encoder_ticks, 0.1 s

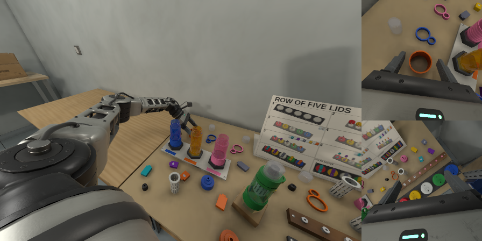R joints 128 73 -103 111 -94 87 47, 460 -359 1109, 49 -9 -86, -17 -99 0, 110. L joints 72 60 -92 53 -39 60 -88, 552 393 846, 35 -61 -71, -87 -50 0, 81. Torso joints 383. Base. Head 44 33. Camera 103 62 1276, 60 58 -55, 70 -71 0
3501,2879,874,3315,981,3039,2579,110,2871,2727,1006,2656,1609,2736,1051,81,383,0,0,2048,2553,2428

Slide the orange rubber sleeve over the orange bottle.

3501,2879,874,3315,981,3039,2579,110,2833,2706,1017,2620,1625,2728,1015,81,383,0,0,2048,2553,2428
